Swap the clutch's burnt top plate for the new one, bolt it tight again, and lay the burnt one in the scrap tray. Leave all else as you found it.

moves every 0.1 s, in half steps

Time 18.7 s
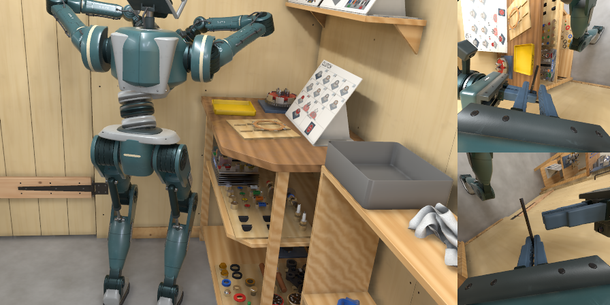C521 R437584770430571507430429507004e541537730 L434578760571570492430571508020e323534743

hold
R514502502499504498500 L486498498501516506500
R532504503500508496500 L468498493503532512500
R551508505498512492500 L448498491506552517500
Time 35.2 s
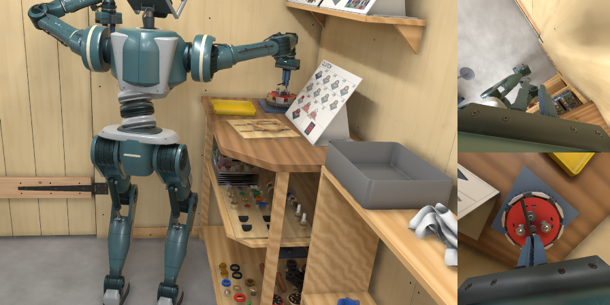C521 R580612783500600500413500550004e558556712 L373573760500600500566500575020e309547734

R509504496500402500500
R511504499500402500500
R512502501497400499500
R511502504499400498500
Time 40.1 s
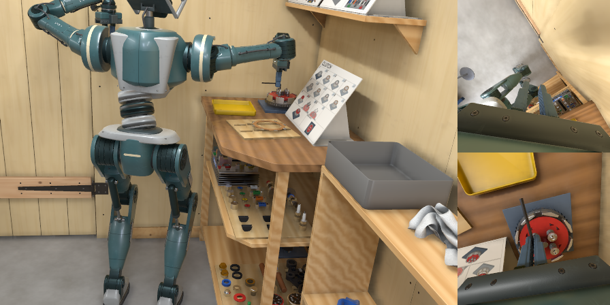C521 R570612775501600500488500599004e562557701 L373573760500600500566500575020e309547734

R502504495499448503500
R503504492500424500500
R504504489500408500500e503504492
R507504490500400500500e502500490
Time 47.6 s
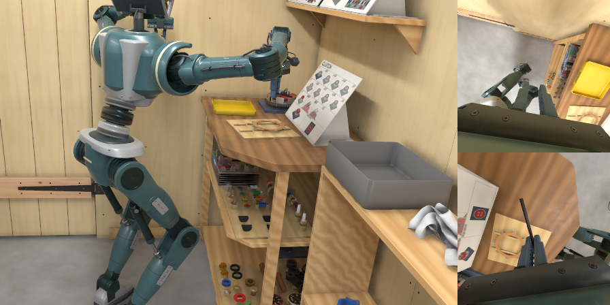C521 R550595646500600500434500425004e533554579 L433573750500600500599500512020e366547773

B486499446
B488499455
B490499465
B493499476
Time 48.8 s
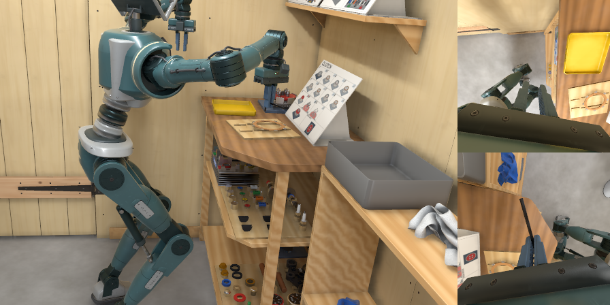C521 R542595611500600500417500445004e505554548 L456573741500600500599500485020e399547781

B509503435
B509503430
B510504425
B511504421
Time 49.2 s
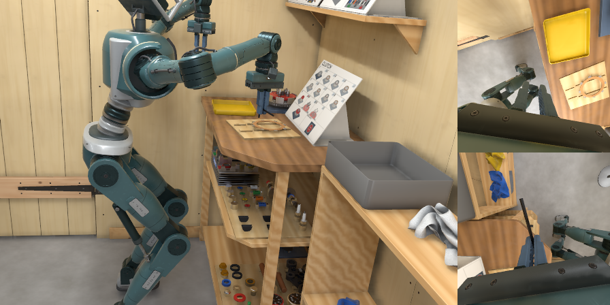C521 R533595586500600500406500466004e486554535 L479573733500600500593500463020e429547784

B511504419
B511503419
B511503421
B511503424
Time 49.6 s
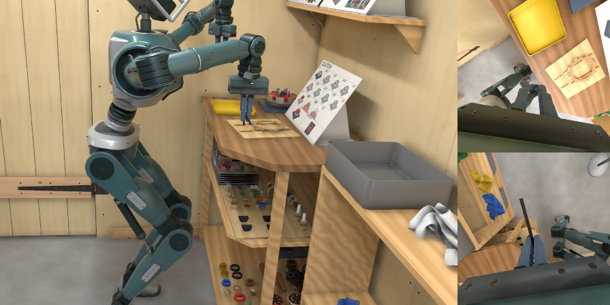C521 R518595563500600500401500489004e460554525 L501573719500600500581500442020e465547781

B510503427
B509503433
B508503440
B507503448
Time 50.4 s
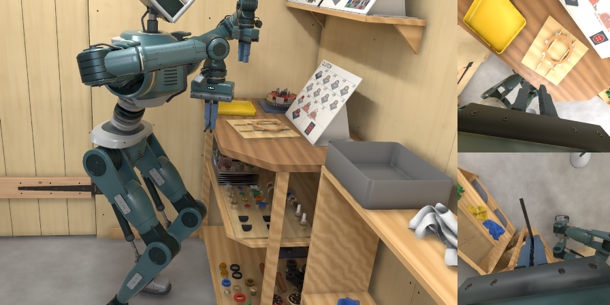C521 R495595542500600500401500517004e425554522 L522573696500600500562500421020e508547764

hold
hold
hold
hold
L507504509500502500497
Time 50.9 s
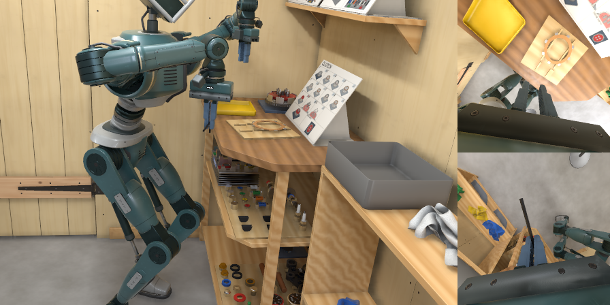C521 R494595542500600500402500517004e424554522 L522573696500600500561500421020e508547763

L517510522
L527518535500504500500
L536524548500506500500
L548530561500506500500
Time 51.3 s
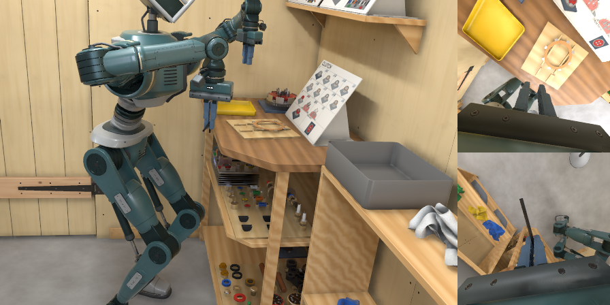C521 R494595542500600500402500517004e424554522 L527576703500600500559500419017e505552767

L556534573500508500500
L563538583500510500500
L567542589500510500500
L568544591501510498500
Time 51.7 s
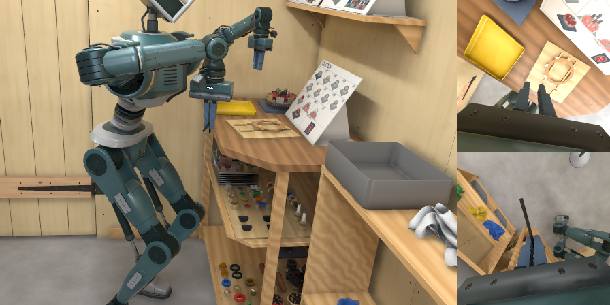C521 R494595542500600500402500517004e424554522 L540584720499600500554500416017e499561774

L570544592501510498500
L571544590501510498500
L571544590501510498500
L573542591501510498500
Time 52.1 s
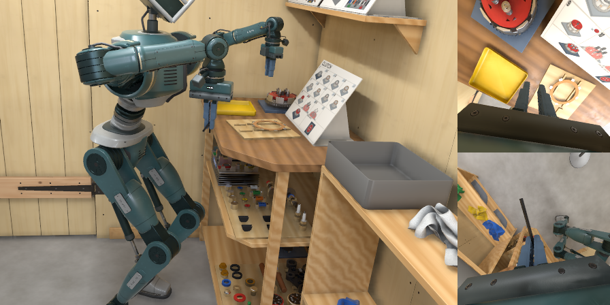C521 R494595542500600500402500517004e424554522 L555594739500600500547500412017e495565776

L571542590501510498500
L571544590501510498500e517496490
L572544588501510498500e523490486
L568538582501510498500
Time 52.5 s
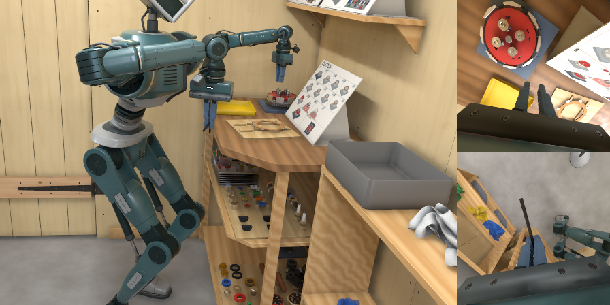C521 R494595542500600500402500517004e424554522 L568602757499600500542500409017e498565774

L562534576501508498500
L552530563501508498500
L542524550501506498500
L531516535501504498500
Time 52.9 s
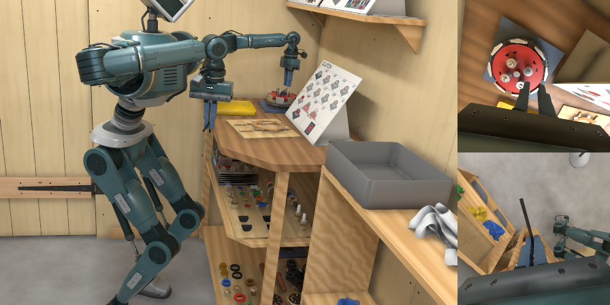C521 R494595542500600500402500517004e424554522 L580610773499600499536500407017e506564769

L523510523
L511504511503502499500
hold
L503500499501500498500
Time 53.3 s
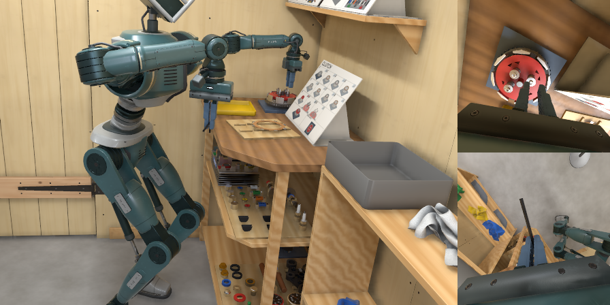C521 R494595542500600500402500517004e424554522 L583611776499600500534500406017e509564767

L503500499
L500502500
L498510506500508500500
L496518509500512500500
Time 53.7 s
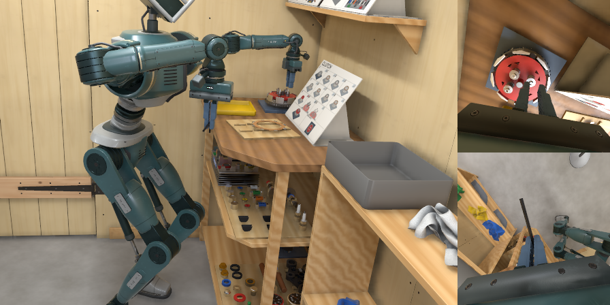C521 R494595542500600500402500517004e424554522 L583612776500600500532500405017e509564767

L497522507500510500500
L498522504
L499514502500502500500
hold
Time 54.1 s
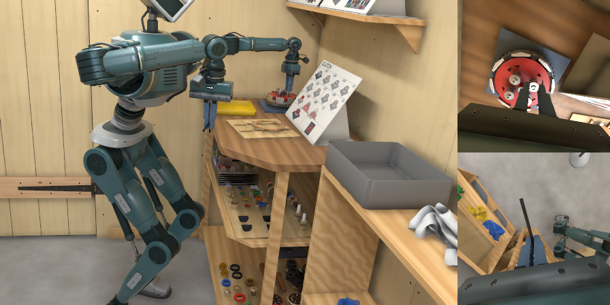C521 R494595542500600500402500517004e424554522 L582616778500600500528500404017e508565768

hold
hold
L501500498500500500483
hold
hold
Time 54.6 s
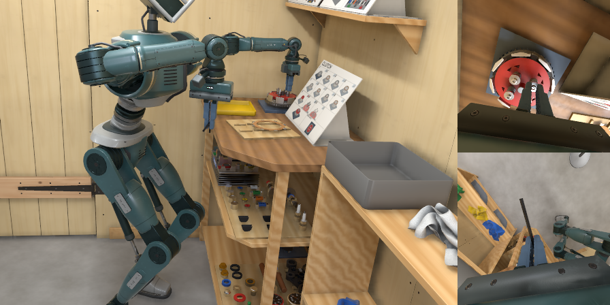C521 R494595542500600500402500517004e424554522 L582616778500600500528500404009e508565768

hold
L500500500500476500500
L500500500500432500500
L500500500500398500500
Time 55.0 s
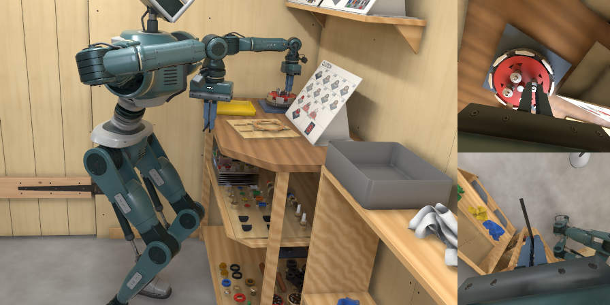C521 R494595542500600500402500517004e424554522 L582616778500600500549500413009e508565768

L500500500500388500500
L501500498500386500500e498494499
L501500498500386500500
L501500498500386500500
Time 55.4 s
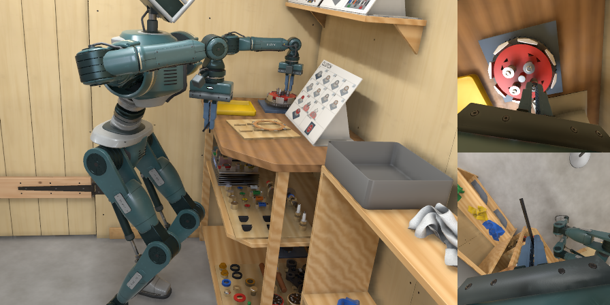C521 R494595542500600500402500517004e424554522 L582616778500600500597500477009e508565768

L503500499500388500500
L503500499500388500500
L503500499500386500500
L503500499501386498500
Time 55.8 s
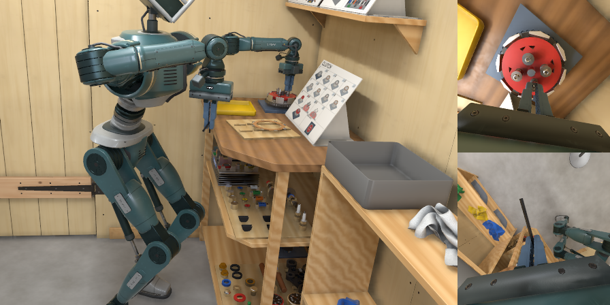C521 R494595542500600500402500517004e424554522 L582616778499600500582500557009e508565768

L503500499501388498500
L503500499501388498500
L503500499500386500500e501496498
L503500499500386500500
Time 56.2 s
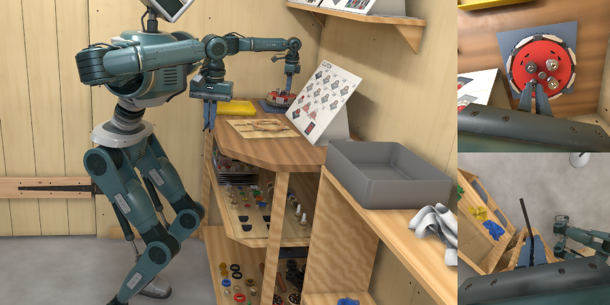C521 R494595542500600500402500517004e424554522 L582616778499600500514500599009e508565768

L504500500501386498500
L504500500501386498500
L504500502500388500500
L504500502500388500500
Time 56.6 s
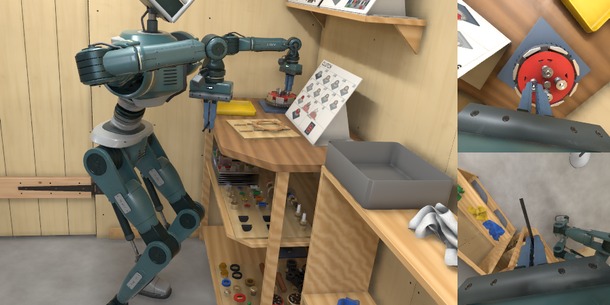C521 R494595542500600500402500517004e424554522 L582616777499600500436500577009e508565768

L504500502503386499500e498492499
L504500502503386499500
L502500501500386500500
L502500501500386500500
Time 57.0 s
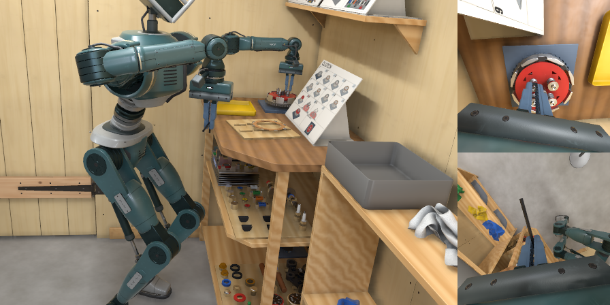C521 R494595542500600500402500518004e424554522 L582616777499600500400500504009e508565768

L502500501500386500500
L502500501500386500500
L502500501500386500500
L502500501500388500500
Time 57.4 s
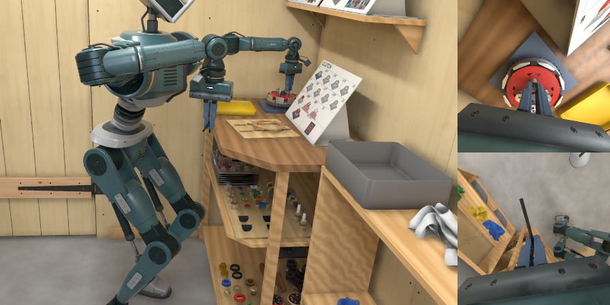C521 R494595542500600500402500517004e424554522 L582616777500600500430500428009e508565768

L502500501500388500500
L502500501500412500500
L500500500500454500500
hold
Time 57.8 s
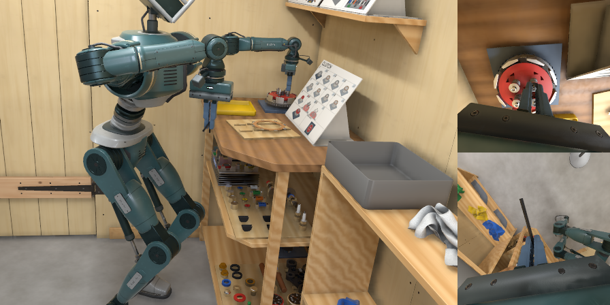C521 R494595542500600500402500517004e424554522 L582616778500600500483500401009e508565768

hold
hold
L500500500500500500510
L500500500500500500507
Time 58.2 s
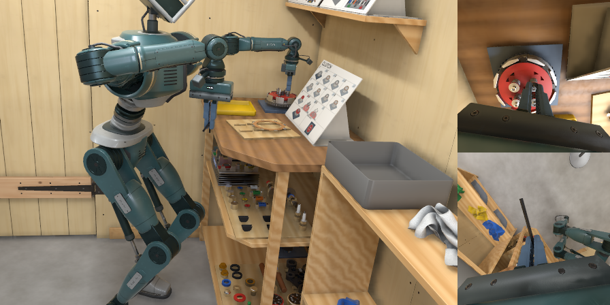C521 R494595542500600500402500517004e424554522 L582616778500600500484500401014e508565768

hold
hold
L500500500500526500500
L500500500500570500500e501490498
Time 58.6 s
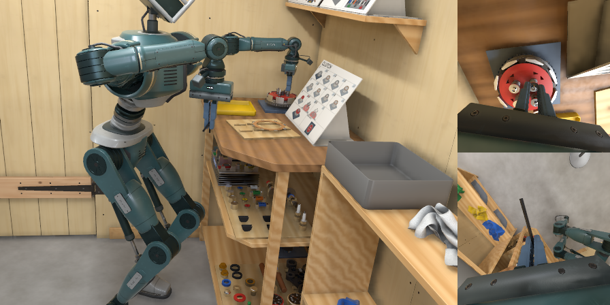C521 R494595542500600500402500517004e424554522 L582616778500600500470500404016e508565768

L500500500500602500500
L502498501500612500500
L500500500500614500500
L500500500501612498500
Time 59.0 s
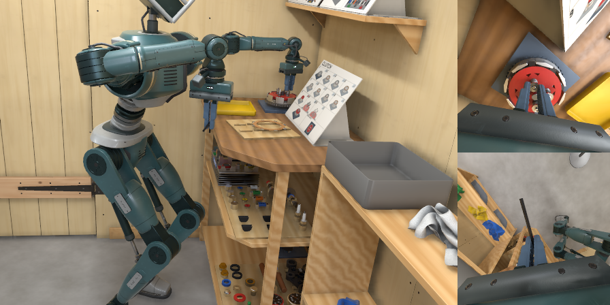C521 R494595542500600500402500517004e424554522 L582616777500600500410500456016e508564767

L499502502501612498500
L500500500500614500500
L500500500500614500500
L500500500500614500500
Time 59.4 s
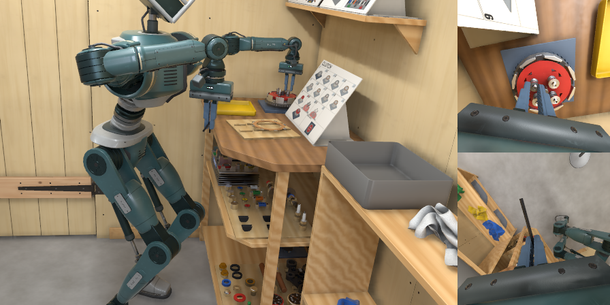C521 R494595542500600500402500517004e424554522 L582616778500600500407500537016e508565768

L500500500500612500500
L500500500500612500500
L500500500501614498500
L500500500501614498500e497496503
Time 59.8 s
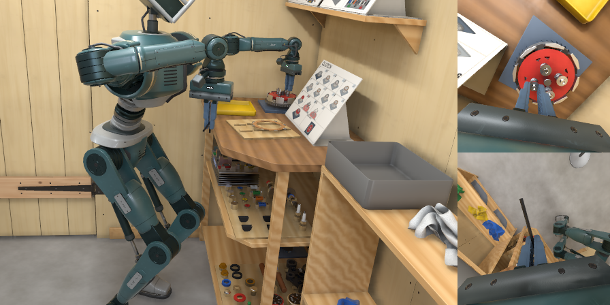C521 R494595542500600500402500517004e424554522 L582616778500600500455500590016e508565768

L500500500500612500500
L500500500500612500500
L500500500500614500500
L500500500500614500500
